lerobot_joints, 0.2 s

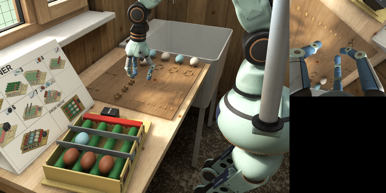R joints -10 17 119 0 34 4, 416 79 124, 6 3 -100, 99 10 6, 41, tips 0 -54 147, 13 7 146, -13 7 147. Torso joints 291. Base. Camera -12 955 650, 34 -77 -55, -91 -41 0
{"j1.pos": -9.8, "j2.pos": 17.0, "j3.pos": 118.6, "j4.pos": 0.2, "j5.pos": 33.9, "j6.pos": 3.8, "grip.pos": 29, "thumb_x.pos": 0.0, "thumb_y.pos": -54.5, "thumb_z.pos": 146.5, "index_x.pos": 13.0, "index_y.pos": 7.5, "index_z.pos": 146.5, "middle_x.pos": -13.4, "middle_y.pos": 7.4, "middle_z.pos": 146.9, "t1.pos": 290.9, "forward.pos": 0.0, "left.pos": 0.0, "turn_left.pos": 0.0}

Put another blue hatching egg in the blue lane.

{"j1.pos": -2.8, "j2.pos": 15.9, "j3.pos": 120.3, "j4.pos": 1.7, "j5.pos": 33.9, "j6.pos": -3.5, "grip.pos": 29, "thumb_x.pos": 0.0, "thumb_y.pos": -54.5, "thumb_z.pos": 146.5, "index_x.pos": 12.9, "index_y.pos": 7.3, "index_z.pos": 146.5, "middle_x.pos": -13.8, "middle_y.pos": 7.8, "middle_z.pos": 146.8, "t1.pos": 290.9, "forward.pos": 0.0, "left.pos": 0.0, "turn_left.pos": 0.0}
